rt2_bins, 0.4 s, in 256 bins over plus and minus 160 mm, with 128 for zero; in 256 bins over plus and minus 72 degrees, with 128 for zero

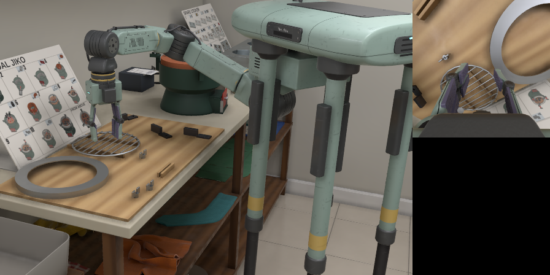R 363 477 98, 0 -1 -100, 3 100 -1, 53. Base. Camera -934 1023 606, 78 -53 -35, -55 -83 3

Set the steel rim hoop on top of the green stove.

0 105 154 118 128 128 139 143 128 128 128
